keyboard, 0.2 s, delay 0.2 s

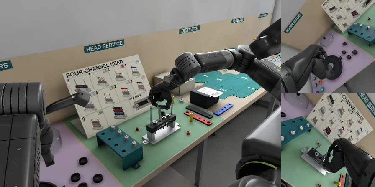R 62 408 719, 0 100 0, -77 0 64, 7, tips 18 31 107, 18 61 108, 6 45 65, -10 42 58, -21 42 52. L -236 337 379, 0 100 0, 50 0 -86, 17, tips 17 -24 107, 17 -69 108, 6 -44 74, -10 -40 66, -21 -39 60. Base. Camera 1390, -2 43 90, 100 4 0

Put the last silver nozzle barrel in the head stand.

R> f1 x3 middle 0 0 1 little 0 0 1
